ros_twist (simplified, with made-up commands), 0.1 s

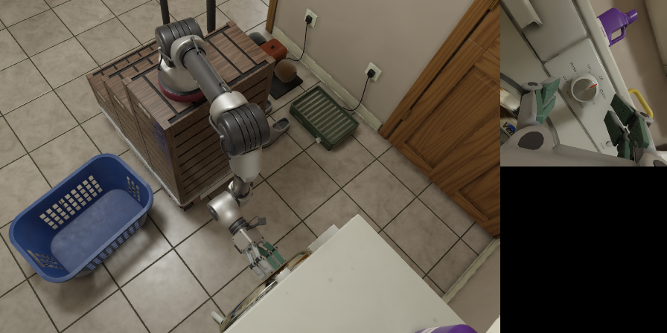R 932 -254 770, 100 -1 -1, 0 -71 70, 84. Camera 1009 -539 1948, -29 35 -89, 65 76 8

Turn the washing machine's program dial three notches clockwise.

twist: {linear: {x: 0.064, y: 0.008, z: 0.006}, angular: {x: 0.00, y: 0.00, z: 0.00}}
gripper: {position: 0.084}
